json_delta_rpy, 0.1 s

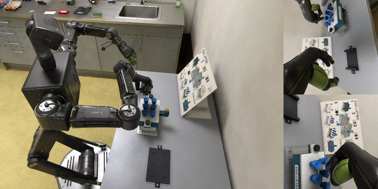R 476 16 184, 24 -43 -87, 87 49 -1, 0, tips 24 47 82, 17 50 125, 6 44 80, -10 40 68, -23 38 64. L 430 329 200, 50 18 -85, -34 94 0, 39, tips 16 -20 124, 23 -73 125, 7 -74 125, -10 -40 66, -21 -39 59. Base. Camera 333 -746 938, 11 71 -70, 99 -14 1

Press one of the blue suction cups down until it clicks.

{"right": {"position": {"x": -0.2, "y": -0.5, "z": -0.1}, "rotation": {"roll": 0.0, "pitch": 0.0, "yaw": -0.5}, "thumb": {"thumb_x": -2.6, "thumb_y": -2.0, "thumb_z": -2.6}, "index": {"index_x": -0.3, "index_y": -1.4, "index_z": -0.4}, "middle": {"middle_x": 0.0, "middle_y": -0.9, "middle_z": -4.6}}}
